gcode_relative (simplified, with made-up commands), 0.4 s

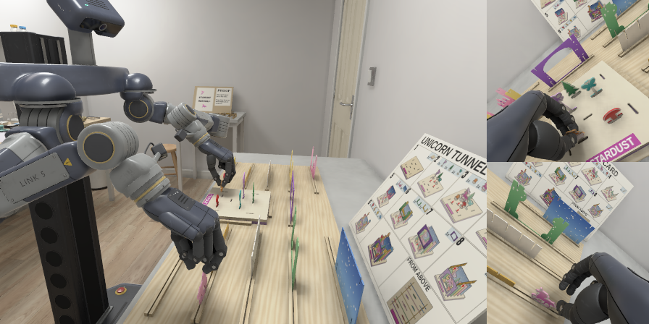R 480 -408 895, 6 1 -100, 100 -1 6, 14, tips 15 33 124, 23 61 126, 7 61 125, -10 40 66, -21 39 60. L 427 27 870, 6 0 -100, -100 1 -6, 0, tips 15 -41 124, 24 -53 124, 6 -54 125, -10 -43 56, -22 -42 51. Base. Camera 605 -808 1197, -13 95 -29, 99 14 1

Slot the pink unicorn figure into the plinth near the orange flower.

T1 G91 G1 X0.4 Y-0.1 Z-0.9 A0.0 B0.0 C0.0 S13.5
T2 G91 G1 X0.1 Y0.3 Z-3.3
